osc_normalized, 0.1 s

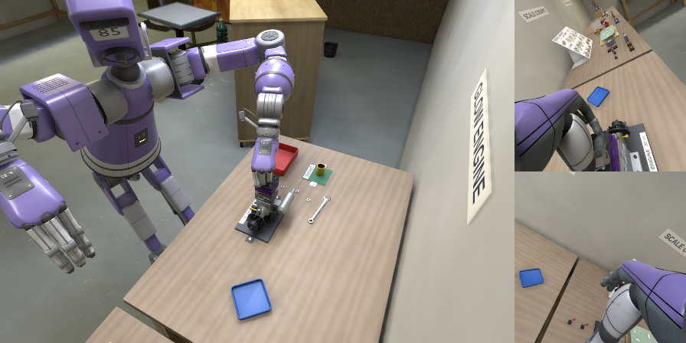R 446 -381 385, 0 0 -100, 100 0 0, 96, tips 15 -12 123, 21 106 124, 4 106 125, -13 107 122. L 481 88 158, 0 1 -100, -49 87 1, 0, tips 17 -36 106, 18 -56 108, 7 -44 66, -10 -41 57. Base. Camera 876 -425 796, -46 58 -68, 79 61 -1

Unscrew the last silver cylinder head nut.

[0.000, 0.000, 0.000, 0.000, 0.000, 0.000, -1.00, 0.000, 0.000, 0.000, 0.000, 0.000, 0.000, 0.000, 0.000, 0.000, 0.000, 0.000, 0.000, 0.000, 0.000, 0.000, 0.002, -0.005, 0.234, 1.00, 0.000, 0.000, 0.000, 0.000, 0.000, 0.000, 0.000, -0.003, -0.009, 0.000, 0.000, 0.000, 0.000, 0.000, 0.000]
